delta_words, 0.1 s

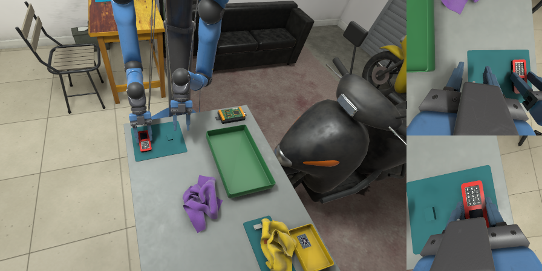R -202 894 680, 16 82 -56, -96 0 -28, 50. L -29 826 704, 5 82 -57, -100 0 -9, 47. Base. Camera 1741, 7 78 62, 100 -8 0

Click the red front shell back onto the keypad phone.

R down 7 close 10 L right 0 B500500500
